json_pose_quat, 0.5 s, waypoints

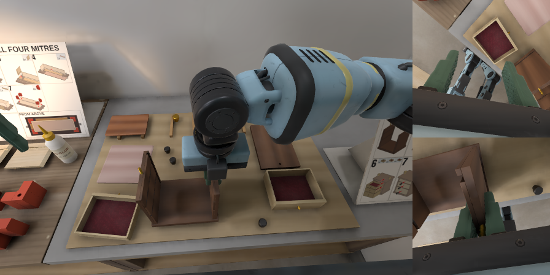R 381 -30 145, 0 -1 -100, 2 -100 1, 11. L 365 306 286, 0 0 -100, 52 -85 0, 60. Base. Head -3 50. Camera 187 -4 516, 64 -3 -77, -5 -100 0
{"right": {"position": [0.381, -0.030, 0.145], "rotation": [0.003, 1.000, 0.011, -0.002], "gripper": 0.011}, "left": {"position": [0.365, 0.306, 0.286], "rotation": [0.001, -0.963, -0.270, 0.000], "gripper": 0.060}, "base": [0.000, 0.000, 0.000], "head": [-0.052, 0.874]}

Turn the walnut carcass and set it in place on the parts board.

{"right": {"position": [0.380, -0.032, 0.126], "rotation": [-0.002, 1.000, 0.008, 0.001], "gripper": 0.000}, "head": [-0.054, 0.874]}
